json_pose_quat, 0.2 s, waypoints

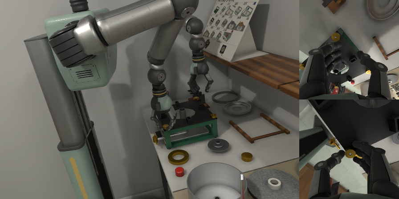R 297 -15 924, 0 0 -100, 97 -25 0, 25, tips 0 -20 145, 23 18 146, 0 23 147, -23 17 146. L 501 203 982, 1 0 -100, 85 -53 0, 37, tips 0 28 145, 23 -26 147, 0 -26 146, -23 -26 146. Base. Camera 339 -950 1448, -9 92 -38, 99 2 -17
{"right": {"position": [0.297, -0.015, 0.924], "rotation": [0.001, 0.792, 0.611, -0.002], "gripper": 0.025, "thumb": [0.000, -0.020, 0.145], "index": [0.023, 0.018, 0.146], "middle": [0.000, 0.023, 0.147], "ring": [-0.023, 0.017, 0.146]}, "left": {"position": [0.501, 0.203, 0.982], "rotation": [0.001, 0.874, 0.485, 0.003], "gripper": 0.037, "thumb": [0.000, 0.028, 0.145], "index": [0.023, -0.026, 0.147], "middle": [0.000, -0.026, 0.146], "ring": [-0.023, -0.026, 0.146]}, "base": [0.000, 0.000, 0.000]}

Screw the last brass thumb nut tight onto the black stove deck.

{"right": {"position": [0.298, -0.014, 0.924], "rotation": [0.001, 0.914, 0.405, -0.003], "gripper": 0.008, "thumb": [0.000, -0.011, 0.141], "index": [0.023, 0.015, 0.144], "middle": [0.000, 0.014, 0.144], "ring": [-0.023, 0.014, 0.144]}, "left": {"position": [0.502, 0.203, 0.982], "rotation": [0.000, 0.874, 0.485, 0.003], "thumb": [0.000, 0.029, 0.145]}}
